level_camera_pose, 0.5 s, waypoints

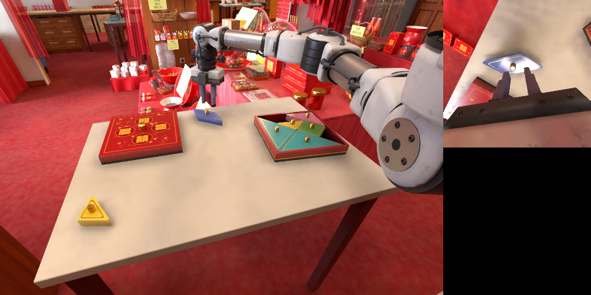R -53 355 759, 0 100 -1, 92 0 -39, 30. Base. Camera 441, -1 61 79, 100 1 0
R487589440500600499592500461030 B500500500

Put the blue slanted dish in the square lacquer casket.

R484594440500600499592500461030
